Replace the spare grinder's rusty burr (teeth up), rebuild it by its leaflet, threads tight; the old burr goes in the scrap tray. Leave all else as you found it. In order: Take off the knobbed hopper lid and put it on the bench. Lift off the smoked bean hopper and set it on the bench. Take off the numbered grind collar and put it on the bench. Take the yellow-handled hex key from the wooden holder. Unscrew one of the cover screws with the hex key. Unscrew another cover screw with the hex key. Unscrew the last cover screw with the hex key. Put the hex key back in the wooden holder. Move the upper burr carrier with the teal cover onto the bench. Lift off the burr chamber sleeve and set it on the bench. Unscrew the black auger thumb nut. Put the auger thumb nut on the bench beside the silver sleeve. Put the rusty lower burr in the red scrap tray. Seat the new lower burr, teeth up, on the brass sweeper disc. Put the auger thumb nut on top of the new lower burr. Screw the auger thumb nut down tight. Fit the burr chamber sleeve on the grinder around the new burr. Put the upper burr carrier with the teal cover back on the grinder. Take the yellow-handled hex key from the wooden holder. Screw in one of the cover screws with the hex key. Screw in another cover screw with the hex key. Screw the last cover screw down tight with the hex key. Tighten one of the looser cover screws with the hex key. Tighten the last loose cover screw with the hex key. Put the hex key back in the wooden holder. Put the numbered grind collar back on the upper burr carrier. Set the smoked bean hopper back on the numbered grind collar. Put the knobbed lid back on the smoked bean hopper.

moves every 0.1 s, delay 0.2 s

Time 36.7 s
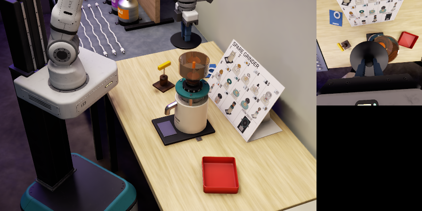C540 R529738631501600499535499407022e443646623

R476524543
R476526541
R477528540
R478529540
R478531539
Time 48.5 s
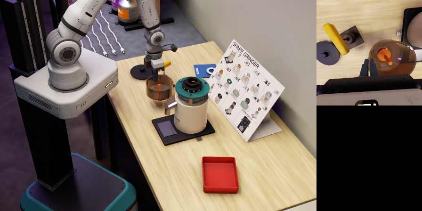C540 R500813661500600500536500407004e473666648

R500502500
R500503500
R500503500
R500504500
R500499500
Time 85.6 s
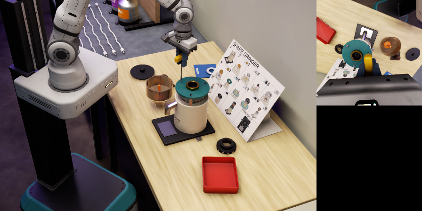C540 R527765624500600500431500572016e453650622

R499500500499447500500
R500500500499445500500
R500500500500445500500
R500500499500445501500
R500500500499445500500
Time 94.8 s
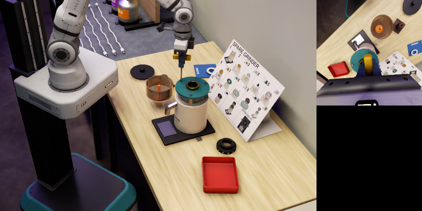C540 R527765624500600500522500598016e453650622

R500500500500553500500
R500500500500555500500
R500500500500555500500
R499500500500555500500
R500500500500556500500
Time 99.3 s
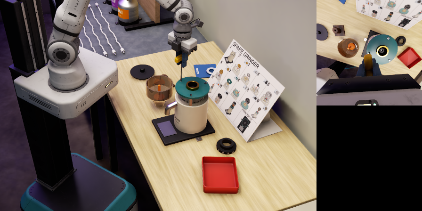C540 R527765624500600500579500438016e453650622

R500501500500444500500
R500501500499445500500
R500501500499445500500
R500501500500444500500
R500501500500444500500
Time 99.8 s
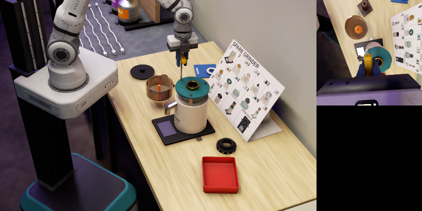C540 R527765624500600500594500535016e453650622

R500501500500445500500
R500501500499449500500
R500501500500467500500
hold
R500501500500498500500
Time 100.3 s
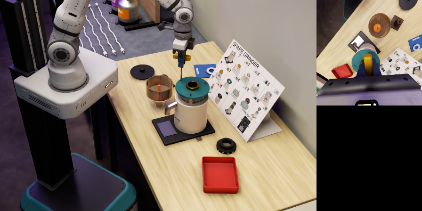C540 R527765624500600500525500597016e453650622

hold
hold
R500498500
R499495500500504500500
R499495500500523500500
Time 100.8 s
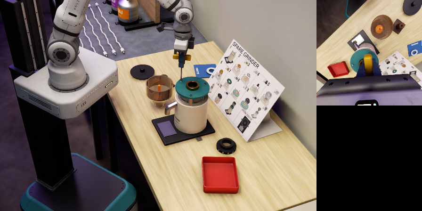C540 R527765624500600500520500598016e453650622

R500497500500544500500
R501499500500554500500
R500500500500555500500
R500500500500555500500
R500500500500555500500
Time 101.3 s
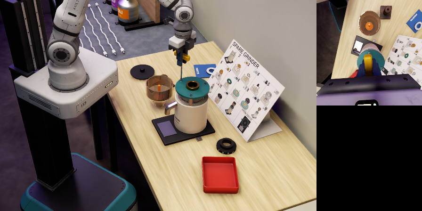C540 R527764624500600500580500559016e452650622

R500500500500555500500
R500500500500555500500
R500499500500555500500
R500499500500556500500
R500500500501556499500
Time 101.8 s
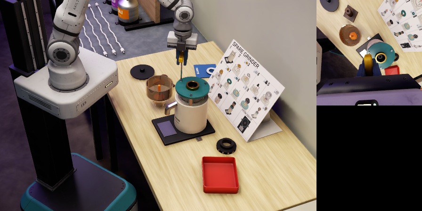C540 R527764624500600500593500463016e453650622

R499500500501555499500
R499500500500555500500
R500500500500555501500
R500500500500555500500
R500499500500556500500
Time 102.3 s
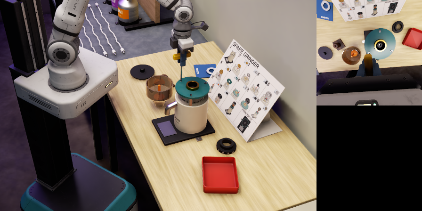C540 R527764624500600500526500403016e452650622

R500499500501556500500
R500500500501555500500
R500500500500555500500
R500500500500555500500
R500500500500555500500
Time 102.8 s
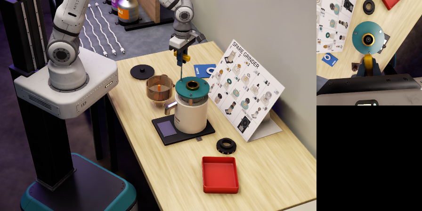C540 R527764624500600500424500435016e453650622

R500500500500556500500
R500499500500556499500
R499499500500555499500
R499500500500555500500
R500501500500552500500
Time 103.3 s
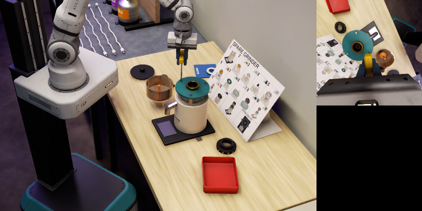C540 R527764624500600500402500521016e452650622

R500504500500533500500
R499506500500508500500
R500507500500479500500
R500507500500456501500
R500507500500446501500
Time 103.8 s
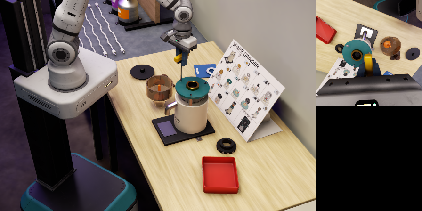C540 R527764624501600500423501563016e452650622

R500507500500444501500
R500507500499443500500
R500507500499443500500
R500505500500444500500
R499504500500439500500
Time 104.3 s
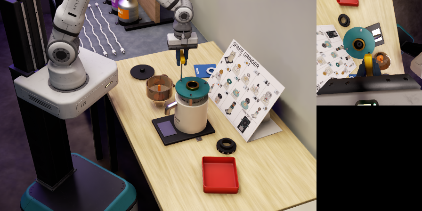C540 R527764624500600500402500480016e453650622

R499504500499436500500
R499503500499434500500
R499502500499431499500
R499502500499426499500
R499501500499421500500
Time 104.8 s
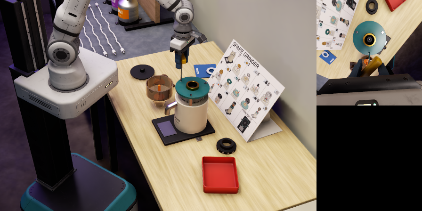C540 R527765624500600501459501409052e453650622

R499501499499412500500
R499501499499393499500
R500500499500502500500
hold
hold
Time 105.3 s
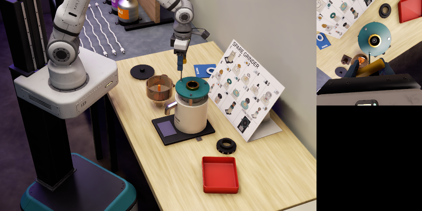C540 R527765624500600500479500402061e454650622

hold
hold
hold
hold
hold
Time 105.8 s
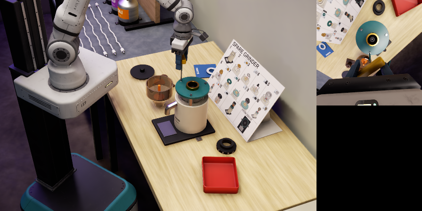C540 R527765624499600500460500408055e453650622

hold
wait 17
R501500496500489500500
R501500496500496500500
R500500496500500500500
R500500498500501500500
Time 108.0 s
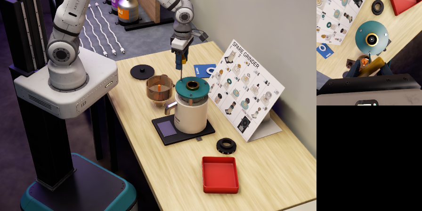C540 R527765624499600500456500410052e454650622

R500500499500503500500
R500500500500504500500
R500500500500505500500
R500500501500506500500
R500500501500508500500
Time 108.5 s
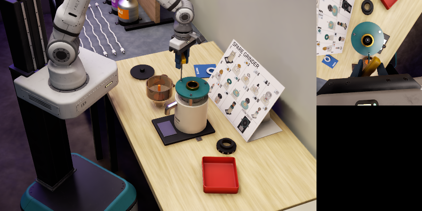C540 R527765623499600500433500426035e454650622

R500500500500509500500
R500500500500509500500
R500500500500510500500
R500500500500510500500
R500500500500511500500
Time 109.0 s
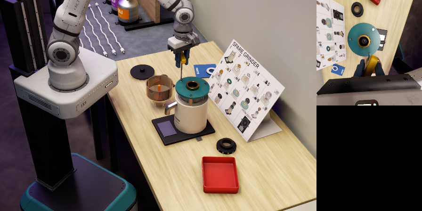C540 R527765623499600500415499448025e454650622

R500500500500511500500
R500500500500512500500
R500500501500512500500
R500500501500511500500
R500500500500506500500
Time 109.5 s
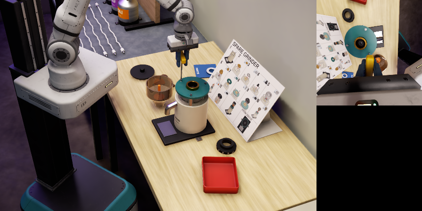C540 R527765623499600500403499475017e454650622

hold
hold
R500501500500505500500
R500501499500514500500
R500501498500518500500
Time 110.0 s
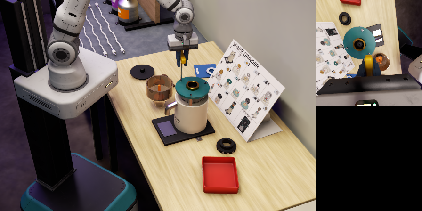C540 R527765623500600500401500486016e454650622

R500501498500521500500
R499501498500528500500
R499501499499535500500
R499501499499539500500
R499501499499537500500
